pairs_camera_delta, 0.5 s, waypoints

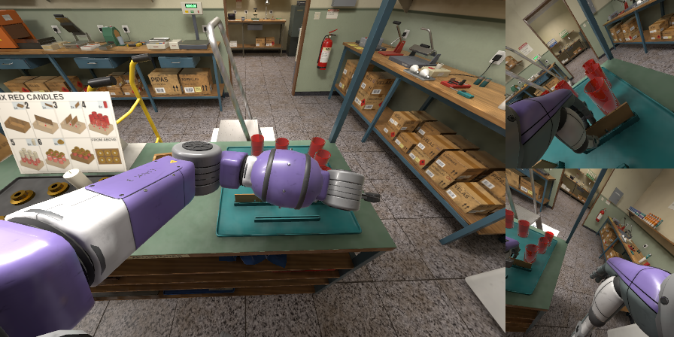R 437 51 232, 0 70 71, 32 -68 66, 96, tips 15 -12 123, 21 106 124, 4 106 125, -13 107 122. L 185 84 547, 0 63 77, 2 77 -63, 20, tips 15 -30 124, 24 -64 126, 6 -64 125, -10 -40 66. Base. Camera 509, 0 -70 -72

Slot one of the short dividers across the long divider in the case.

R: position x=+0 y=+0 z=+0 | L: position x=+0 y=+1 z=+1 rotation rx=+0.0 ry=+0.1 rz=-0.1 grip=-11 thumb thumb_x=+0 thumb_y=-5 thumb_z=+0 index index_x=+0 index_y=+8 index_z=-1 middle middle_x=+0 middle_y=+5 middle_z=+0 ring ring_x=+0 ring_y=+1 ring_z=-1 | base forward=+0 left=+0 turn_left=+0.0
